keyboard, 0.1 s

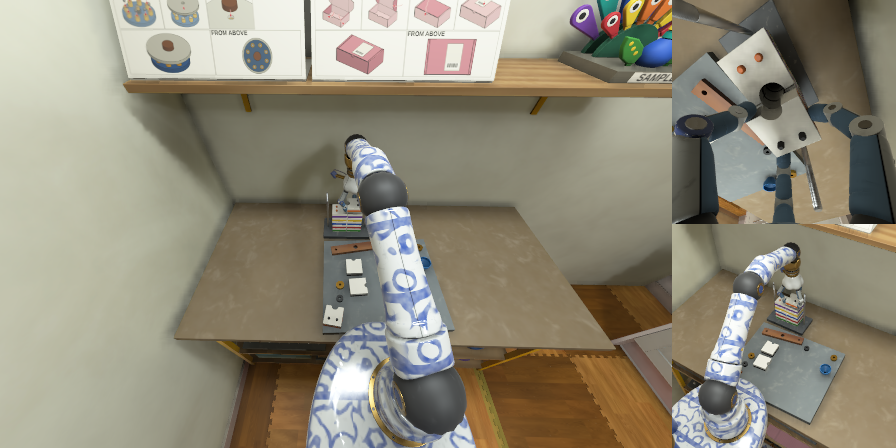R 75 618 645, 5 100 1, 87 -5 49, 64, tips 0 -42 147, 32 19 146, -36 20 146. Base. Camera 776, 0 75 66, 100 0 0

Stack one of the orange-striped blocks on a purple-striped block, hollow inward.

> d1 f3 x15
